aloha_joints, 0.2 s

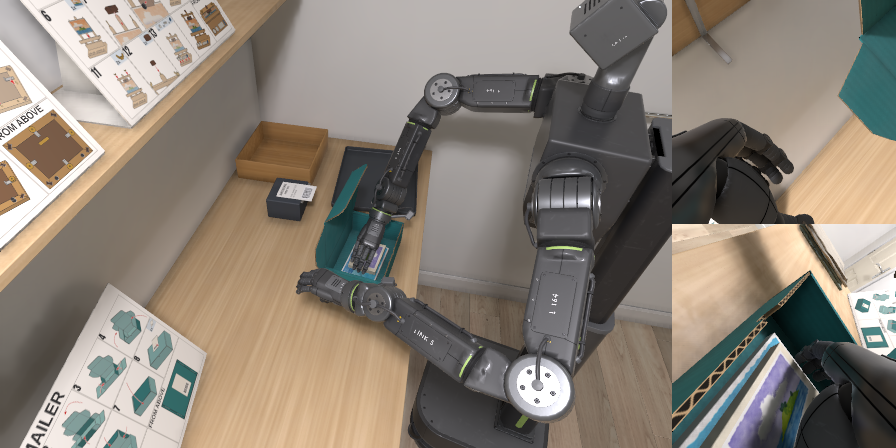R joints 84 4 -140 80 39 2 35, 463 69 823, 20 5 -98, -7 100 4, 81, tips 12 -28 93, 18 106 93, 4 104 96, -10 104 93, -23 96 80. L joints -22 63 2 117 17 -19 43, 492 352 981, 52 -9 -85, -84 14 -53, 36, tips 13 -15 104, 18 -64 106, 4 -63 105, -11 -64 102, -23 -66 92. Torso joints 811. Base. Camera 212 898 1763, 28 -67 -69, -92 -40 1
[-0.380, 1.091, 0.033, 2.040, 0.304, -0.337, 0.752, 0.45, 0.013, -0.015, 0.104, 0.018, -0.064, 0.106, 0.004, -0.063, 0.105, -0.011, -0.064, 0.102, -0.023, -0.066, 0.092, 1.471, 0.068, -2.441, 1.392, 0.673, 0.035, 0.606, 1.00, 0.012, -0.028, 0.093, 0.018, 0.106, 0.093, 0.004, 0.104, 0.096, -0.010, 0.104, 0.093, -0.023, 0.096, 0.080, 0.811, 0.000, 0.000, 0.000]

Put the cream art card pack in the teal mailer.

[-0.381, 1.091, 0.033, 2.040, 0.304, -0.337, 0.752, 0.45, 0.013, -0.014, 0.104, 0.018, -0.064, 0.105, 0.004, -0.064, 0.105, -0.011, -0.064, 0.102, -0.023, -0.066, 0.092, 1.470, 0.070, -2.439, 1.392, 0.672, 0.035, 0.605, 1.00, 0.012, -0.026, 0.093, 0.018, 0.104, 0.094, 0.004, 0.104, 0.096, -0.010, 0.105, 0.093, -0.024, 0.100, 0.076, 0.811, 0.000, 0.000, 0.000]
